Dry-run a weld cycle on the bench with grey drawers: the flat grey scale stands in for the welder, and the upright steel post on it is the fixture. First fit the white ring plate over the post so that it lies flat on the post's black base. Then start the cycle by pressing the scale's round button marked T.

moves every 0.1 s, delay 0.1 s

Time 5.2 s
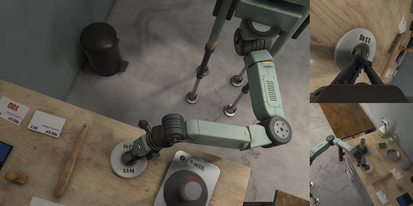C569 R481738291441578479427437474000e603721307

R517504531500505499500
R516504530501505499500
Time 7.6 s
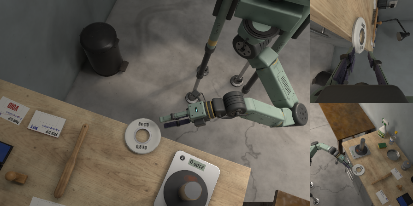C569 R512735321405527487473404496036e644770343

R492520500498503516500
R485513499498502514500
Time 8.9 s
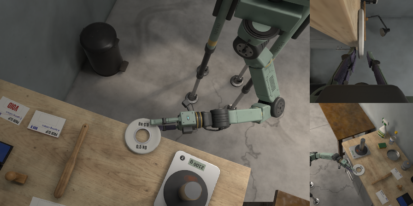C569 R501741320400500490500400500023e634788356

R500499500
R500496500
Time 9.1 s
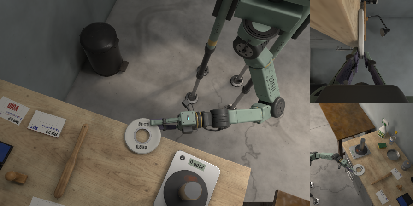C569 R501741320400500491500400500012e634788356

R500486501
R501475500
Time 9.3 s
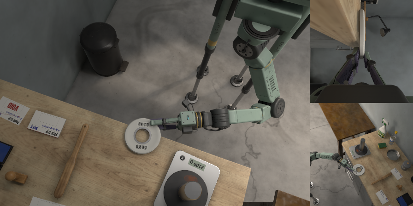C569 R501739320400501491499400499012e633787354

R502465499
R504458495499499502500
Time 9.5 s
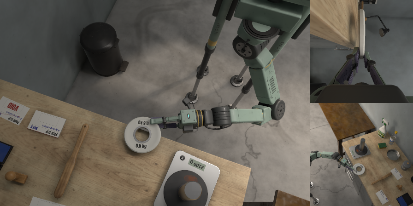C569 R502732320400501491499400499012e633784349

R508454489499497502500
R513453482499496502500
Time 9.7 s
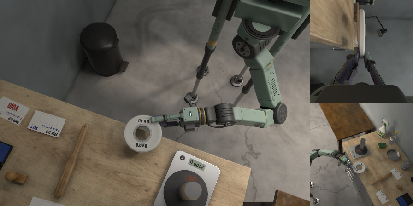C569 R503723318401501489499400499012e632779342

R517454477499495502500
R518455474499494502500
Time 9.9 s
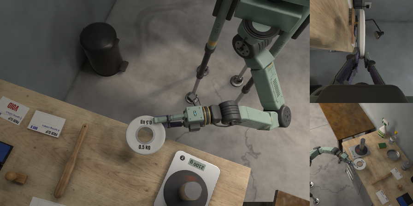C569 R507713313401501486499400499012e634772337

R518455474499494502500
R519454474498495502500
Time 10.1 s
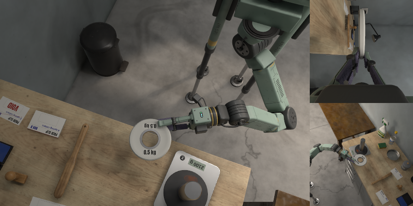C569 R510704307402501481499400499012e636765332

R518456475498495502500
R519457473499494502500
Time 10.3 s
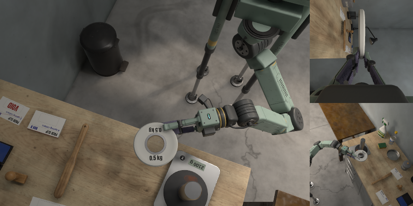C569 R514695302402500478500400500012e638758329

R520461471499494501500
R522470469499495501500
